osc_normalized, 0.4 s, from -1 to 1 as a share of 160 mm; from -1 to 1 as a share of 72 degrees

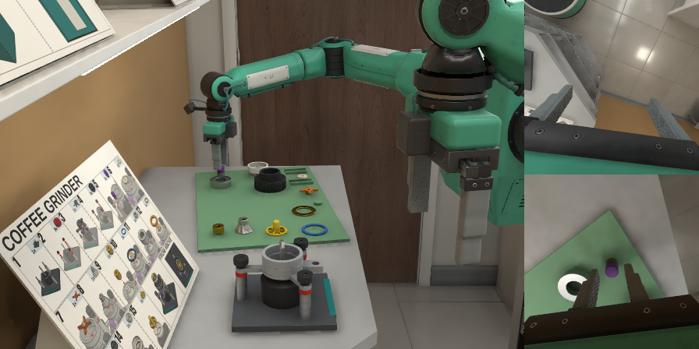R 587 -490 928, 1 -1 -100, -43 -90 0, 36. L 430 558 1201, 0 0 -100, 0 100 0, 110. Camera 674 1087 1457, -12 -93 -34, -99 13 -3

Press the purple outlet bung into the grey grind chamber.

[0.001, 0.000, -0.054, 0.000, 0.000, 0.000, 0.34, 0.002, -0.001, 0.000, 0.000, 0.000, 0.000, -1.00]
